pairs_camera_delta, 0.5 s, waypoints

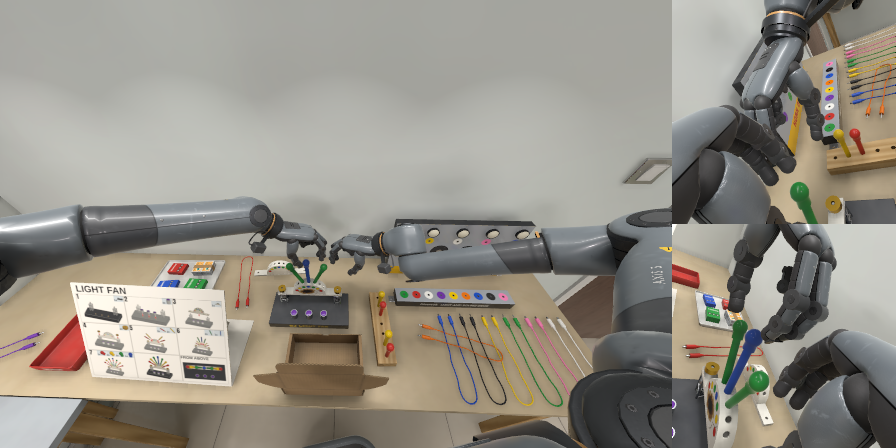R 21 122 668, -31 72 62, -77 -57 27, 43, tips 16 17 123, 26 77 124, 6 77 125, -13 41 66. L -74 99 629, 16 79 59, -90 36 -24, 44, tips 17 -17 124, 26 -77 125, 6 -77 125, -13 -41 66. Base. Camera 781, 0 -74 -67

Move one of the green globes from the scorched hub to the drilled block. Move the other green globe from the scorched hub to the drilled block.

R: position x=-39 y=-14 z=-6 rotation rx=-0.7 ry=+1.4 rz=+6.1 grip=+1 thumb thumb_x=+0 thumb_y=-1 thumb_z=+0 index index_x=+0 index_y=+1 index_z=+0 middle middle_x=+0 middle_y=+0 middle_z=+0 ring ring_x=+0 ring_y=+0 ring_z=+0 | L: position x=-81 y=+5 z=+33 rotation rx=+0.8 ry=-2.5 rz=-17.1 grip=+1 thumb thumb_x=+0 thumb_y=+1 thumb_z=+0 index index_x=+0 index_y=-1 index_z=+0 middle middle_x=+0 middle_y=+0 middle_z=+0 ring ring_x=+0 ring_y=+0 ring_z=+0 | base forward=+0 left=+0 turn_left=+0.0
